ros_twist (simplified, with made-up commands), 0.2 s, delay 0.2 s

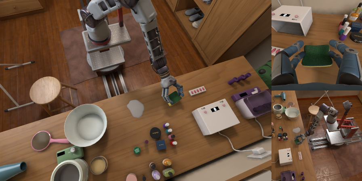R 950 326 82, 82 20 -53, 23 -97 0, 69, tips 18 -43 147, 18 43 147, -18 43 147, -18 -43 147. Base. Camera 1135 -15 892, -36 14 -92, 33 94 1

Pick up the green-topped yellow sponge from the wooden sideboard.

twist: {linear: {x: -0.010, y: -0.264, z: -0.010}, angular: {x: 0.01, y: 0.00, z: -0.06}}
gripper: {position: 0.070}
thumb: {thumb_x: 0.000, thumb_y: 0.000, thumb_z: 0.000}
index: {index_x: 0.000, index_y: 0.000, index_z: 0.000}
middle: {middle_x: 0.000, middle_y: 0.000, middle_z: 0.000}
ring: {ring_x: 0.000, ring_y: 0.000, ring_z: 0.000}
cmd_vel: {linear: {x: 0.000, y: 0.000}, angular: {z: 0.00}}
